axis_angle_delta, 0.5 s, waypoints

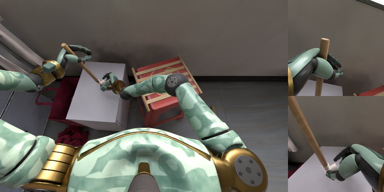R 423 215 446, 8 82 -57, 100 -10 0, 19, tips 13 17 104, 13 61 105, 5 36 62. L 440 216 621, 38 -82 -43, -92 -35 -16, 6, tips 13 -30 105, 18 -48 105, 3 -48 105. Head 0 66. Camera 114 3 964, 40 0 -92, 0 -100 0

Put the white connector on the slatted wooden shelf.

right position: 0.3 2.2 -1.7; rotation: -0.06 -0.40 0.92 1.1; gripper: 1.9; thumb: 0.0 0.0 0.0; index: 0.0 0.0 0.0; middle: 0.1 0.0 0.0
left position: 0.0 0.0 0.0; gripper: 0.6; thumb: 0.0 0.0 0.0; index: 0.1 0.0 0.0; middle: 0.0 0.0 0.0
